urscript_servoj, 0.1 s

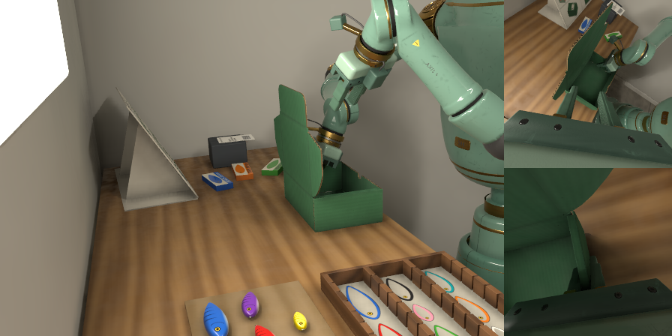R joints 65 31 -85 103 63 -93 106, 509 -121 23, 44 -2 -90, -5 -100 0, 9. L joints 57 21 -15 101 127 -139 32, 517 135 282, 14 -63 -76, -94 -32 9, 38. Torso joints 338. Base. Camera 945 1111 466, -22 -93 -28, -97 25 -7
servoj([1.1421, 0.5496, -1.4920, 1.7948, 1.1072, -1.6266, 1.8547]) # right
rq_move(233) # right
servoj([0.9940, 0.3706, -0.2702, 1.7555, 2.2127, -2.4292, 0.5572]) # left
rq_move(167) # left
set_torso([0.338])
set_base([0.000, 0.000, 0.0000])

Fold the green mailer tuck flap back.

servoj([1.1355, 0.5470, -1.4964, 1.7888, 1.0929, -1.6241, 1.8612]) # right
rq_move(235) # right
servoj([1.1314, 0.3328, -0.2979, 1.4987, 2.2759, -2.4456, 0.3439]) # left
set_base([0.000, 0.000, 0.0003])
